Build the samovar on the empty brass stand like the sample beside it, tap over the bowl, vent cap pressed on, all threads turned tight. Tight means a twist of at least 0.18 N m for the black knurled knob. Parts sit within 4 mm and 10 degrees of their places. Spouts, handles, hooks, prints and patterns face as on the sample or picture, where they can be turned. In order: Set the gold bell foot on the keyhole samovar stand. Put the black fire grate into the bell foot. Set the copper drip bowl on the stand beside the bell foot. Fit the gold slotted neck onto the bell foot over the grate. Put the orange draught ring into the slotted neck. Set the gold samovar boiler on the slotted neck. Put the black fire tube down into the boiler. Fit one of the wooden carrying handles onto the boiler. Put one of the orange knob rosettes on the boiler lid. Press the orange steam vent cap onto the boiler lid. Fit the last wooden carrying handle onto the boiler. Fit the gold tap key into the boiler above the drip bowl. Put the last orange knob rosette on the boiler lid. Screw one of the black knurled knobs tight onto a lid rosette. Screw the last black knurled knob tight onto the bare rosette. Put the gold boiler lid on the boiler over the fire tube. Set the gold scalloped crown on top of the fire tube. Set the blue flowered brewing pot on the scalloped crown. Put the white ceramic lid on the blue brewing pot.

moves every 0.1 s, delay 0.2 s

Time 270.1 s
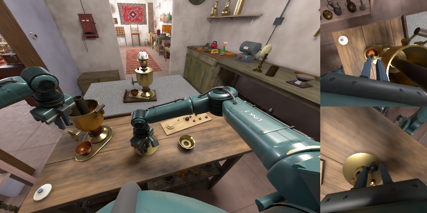C537 R481627326499600499464499407032e552549325 L400585327476597505520500598015e376540260 E486538

R500500500500449500500
R500500501500449500500e498496500
R500500501500448500500
R500500500500448500500
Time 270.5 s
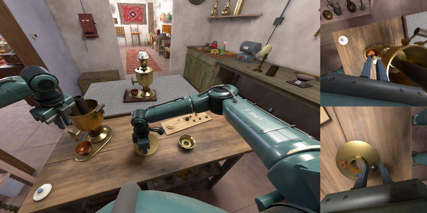C537 R481627326500600499540499409032e552549325 L400585327476597505520500598015e376540260 E486538

R500501499500449500500e499498500
R500500500500448501500
R500499500500448501500
R500500500500449500500e498496501
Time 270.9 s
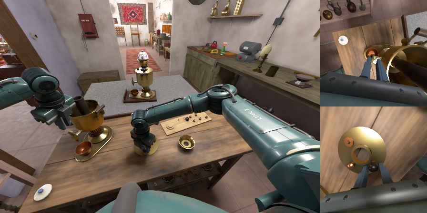C537 R481628326500600499593500464032e551549325 L400586327476597505520500598015e376540260 E486538

R500500500500449500500
R500500500500448500500
R500499500500449500500e499495500
R500500500500449500500
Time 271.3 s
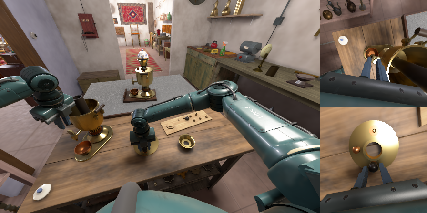C537 R481626326500600499591500541032e551546325 L400584327476597505520500598015e376539260 E486538

R500500500500452500500
R500501500499470500500
hold
R500500500500499500500
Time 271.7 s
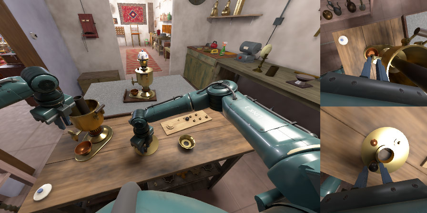C537 R481627326500600499542500591032e551546325 L400585327476597505520500598015e376540260 E486538

R500500499500500500467
hold
R500500500
hold
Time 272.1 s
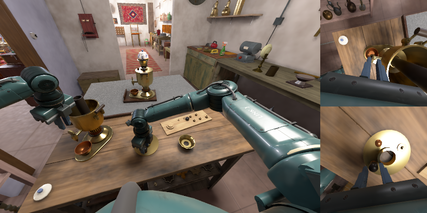C537 R481627326500600499538501592026e551546325 L400585327476597505520500598015e376540260 E486538

R500500500500504500500
R500501500500522500500
R500502500500542500500e500500500
R500502500500551500500
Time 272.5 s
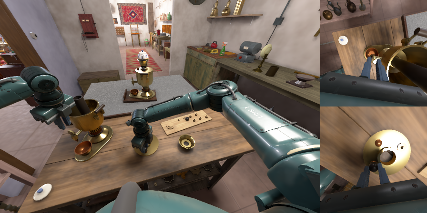C537 R481627326500600499545501589024e551547325 L400585327476597505520500598015e376540260 E486538

R500502500500552500500
R500502500500552499500
R500502500500552499500e499500500
R500502500500552499500
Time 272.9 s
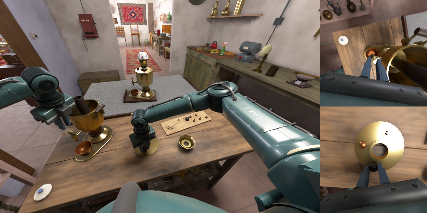C537 R481627326499600499594501535024e551548325 L400585327476597505520500598015e376540260 E486538

R500502500500552499500
R500502500500551499500
R500502500500552499500e499501500
R501502500500552499500
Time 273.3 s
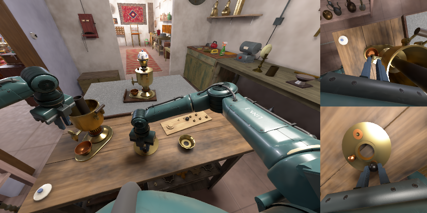C537 R481627326499600499591500458024e552549325 L400585327476597505520500598015e376540260 E486538

R501502500500552499500
R501502500500552499500
R501502500500551499500e500504499
R501502500499552499500
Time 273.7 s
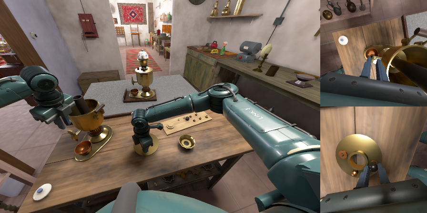C537 R481626326499600500535500406024e552549325 L400584327476597505520500598015e376540260 E486538

R501502500499552499500e499502500
R501502500499551499500
R501502500500551500500
R501502499500552500500
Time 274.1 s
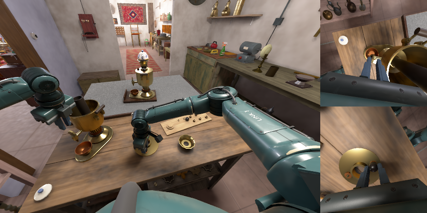C537 R481627326500600500458500409024e552550325 L400585327476597505520500598015e376540261 E486538

R501502499500552500500e501505499
R500502499499551499500
R500502500499551499500e500504499
R500502500500552500500
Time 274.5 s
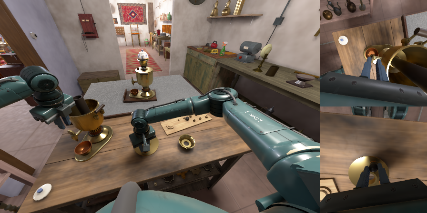C537 R481627326499600500406499465024e553553324 L400585328476597505520500598015e376540260 E486538

R500502499500551500500
R500502499500551499500e501505499
R500502499500551499500
R500502499500552499500e501505499
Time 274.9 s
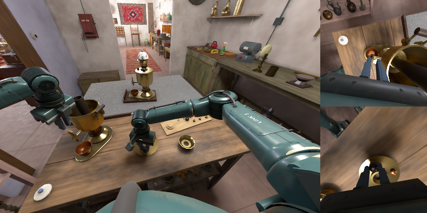C537 R481627326499600499409500541024e553555324 L400585327476597505520500598015e376540260 E486538

R500502499500548499500
R500502499499529499500
R500502499499510500500
hold
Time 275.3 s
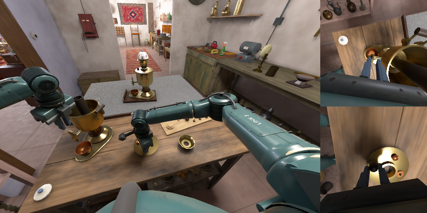C537 R481627326500600500459500591024e554557324 L400585327476597505520500598015e376540260 E486538

hold
R500501500500500500510
R500500500500496500509
R500499499499478500500e500495501
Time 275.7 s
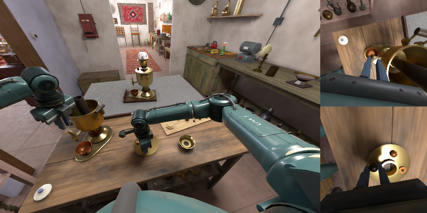C537 R481627326499600500462500593025e554557324 L400585327476597505520500598015e376540260 E486538

R500499500499458500500
R499500501500450501500
R499500500500449501500e499494501
R500499500500448500500
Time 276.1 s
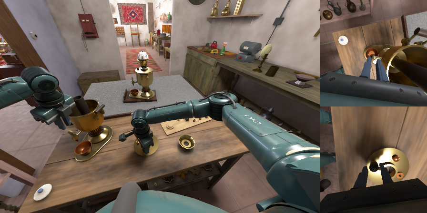C537 R481627326500600499428500569033e553556324 L400585327476597505520500598015e376540260 E486538

R500499500500448500500
R500500500500449501500e500495501
R500500500500449501500
R500500500500448500500
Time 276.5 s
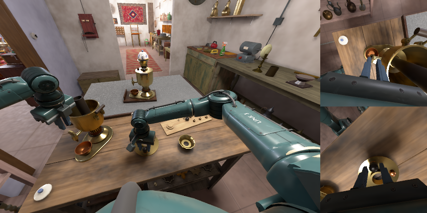C537 R481627326500600499400500497033e553553324 L400585327476597505520500598015e376540260 E486538

R500500500500448500500e497494501
R500500500500449500500
R500500500500449500500
R500500500500449500500
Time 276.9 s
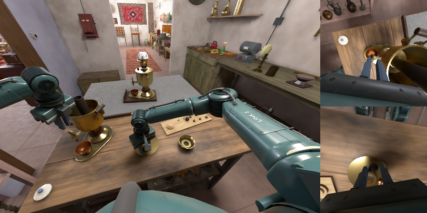C537 R481627326500600499431499427033e552551325 L400585327476597505520500598015e376540260 E486538

R500500501500448500500e500496500
R500500500500448500500
R500500500500449501500
R500501500500449501500e498495501
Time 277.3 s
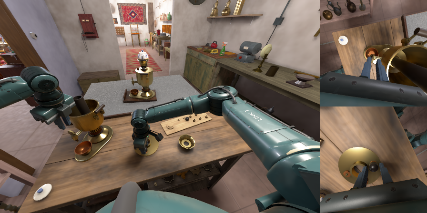C537 R481627326500600499503499400033e552550325 L400585327476597505520500598015e376540260 E486538

R500500500500448500500
R500499500500449500500
R500500500500449500500
R500500500500449500500
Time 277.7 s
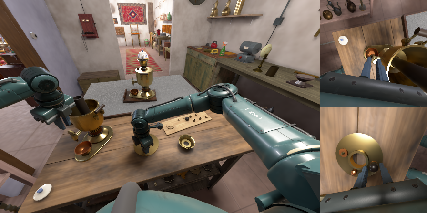C537 R481627326500600499573500431033e551548325 L400585327476597505520500598015e376540260 E486538

R500500500500448500500e500497500
R500500500500448501500
R500500500500449501500e500496500
R500501500500449500500
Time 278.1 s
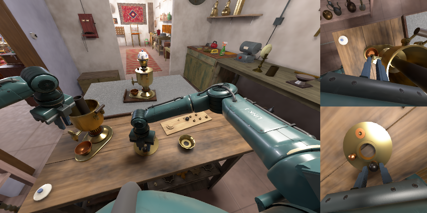C537 R481627326500600499600500503033e551548325 L400585327476597505520500598015e376540260 E486538

R500500500500448500500
R500500500500448500500
R500499500500452500500e498495501
R500500500500470500500
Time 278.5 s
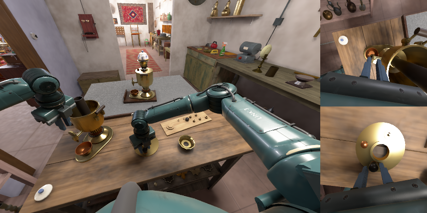C537 R481628326500600499569501573033e551548325 L400586327476597505520500598015e376540260 E486538

R500500500
hold
R500500501500500500467
hold
